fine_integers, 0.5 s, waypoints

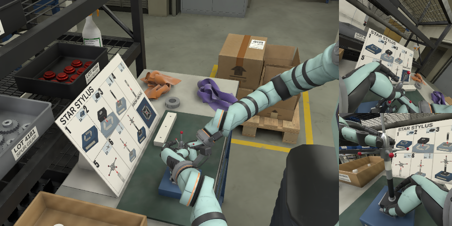R 456 -15 920, 0 74 -67, 100 0 0, 25, tips 13 13 105, 13 64 105, 5 38 52. L 457 -7 1042, -6 -96 -27, -100 6 0, 12, tips 12 -22 105, 13 -57 105, 5 -37 61. Base. Camera 284 649 1649, 24 -77 -59, -96 -28 -2
45646,-1463,91975,-17232,-17314,-7658,2521,1270,1297,10469,1318,6374,10533,519,3781,5238,45714,-732,104248,13603,-14433,10254,1227,1247,-2202,10488,1279,-5683,10531,492,-3694,6123,0,0,0

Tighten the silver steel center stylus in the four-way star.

45650,-1487,92000,-17228,-17315,-7666,3005,1258,1018,10455,1284,6775,10536,520,3783,5228,45651,2800,105809,13734,-14578,10178,1739,1233,-1851,10489,1284,-6018,10532,481,-3709,6159,10,21,-2
